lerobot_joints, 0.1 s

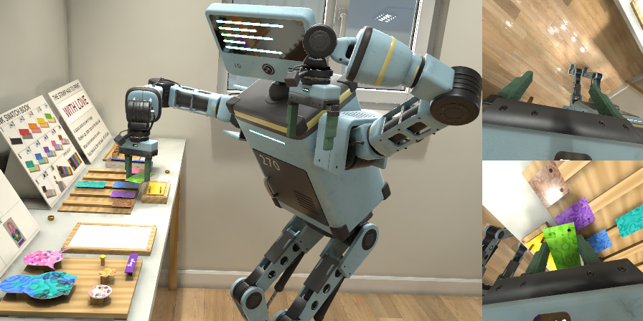R joints 134 58 -100 117 -85 87 19, 463 -275 873, 1 0 -100, 62 -78 0, 53. L joints 33 122 37 117 -43 103 -137, 327 338 1134, 0 0 -100, 0 -100 0, 110. Torso joints 328. Base. Camera 1059 1113 1378, -56 -78 -28, -82 56 7
{"right_j1.pos": 134.0, "right_j2.pos": 58.3, "right_j3.pos": -100.3, "right_j4.pos": 117.1, "right_j5.pos": -85.1, "right_j6.pos": 86.6, "right_j7.pos": 19.5, "right_grip.pos": 48, "left_j1.pos": 32.9, "left_j2.pos": 121.7, "left_j3.pos": 37.3, "left_j4.pos": 116.8, "left_j5.pos": -43.4, "left_j6.pos": 103.3, "left_j7.pos": -136.6, "left_grip.pos": 100, "t1.pos": 327.7, "forward.pos": 0.0, "left.pos": 0.0, "turn_left.pos": 0.0}

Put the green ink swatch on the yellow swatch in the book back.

{"right_j1.pos": 133.1, "right_j2.pos": 59.5, "right_j3.pos": -99.3, "right_j4.pos": 125.4, "right_j5.pos": -85.4, "right_j6.pos": 86.3, "right_j7.pos": 10.8, "right_grip.pos": 44, "left_j1.pos": 32.9, "left_j2.pos": 121.7, "left_j3.pos": 37.4, "left_j4.pos": 116.8, "left_j5.pos": -43.5, "left_j6.pos": 103.2, "left_j7.pos": -136.6, "left_grip.pos": 100, "t1.pos": 327.7, "forward.pos": 0.0, "left.pos": 0.0, "turn_left.pos": 0.0}
